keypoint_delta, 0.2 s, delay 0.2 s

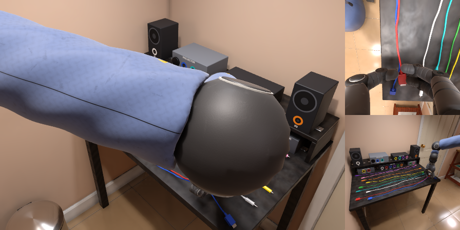R 126 730 593, 10 99 -5, 71 -3 70, 10, tips 0 -20 159, 15 5 160, -15 19 161. Base. Camera 775, 1 60 80, 100 -1 0

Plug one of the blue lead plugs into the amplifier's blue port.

R492459564512499510492500501t500514493i500490495m500487494 B500500500
